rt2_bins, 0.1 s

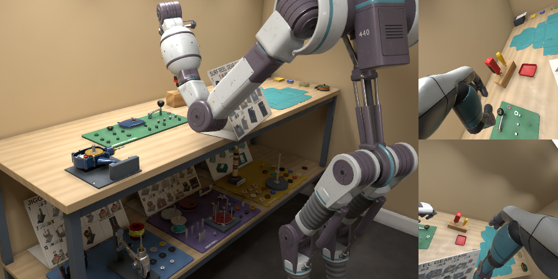R 597 67 567, 0 0 -100, 100 0 0, 119, tips 21 -14 152, 30 130 154, 6 130 155. L 689 388 252, 2 7 -100, -95 31 0, 11, tips 24 -36 134, 26 -80 135, 8 -54 93. Base. Camera -923 989 584, 83 -42 -37, -44 -90 3

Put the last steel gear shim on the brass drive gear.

0 128 128 128 128 128 128 0 128 128 128 128 128 128 128 128 128 128 128 125 127 128 113 232 128 128 128 128 128 128 128 128 128 128 128 128
